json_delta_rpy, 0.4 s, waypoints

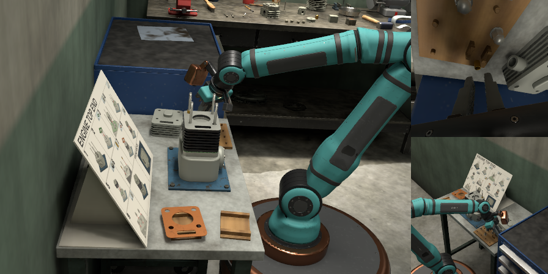R 385 -181 57, 26 -43 -87, 86 51 0, 17. Camera 665 1305 728, -17 -88 -45, -98 15 9

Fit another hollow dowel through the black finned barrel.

{"arm": {"position": {"x": 3.4, "y": -6.6, "z": -23.3}, "rotation": {"roll": 0.0, "pitch": 0.1, "yaw": -3.7}}}
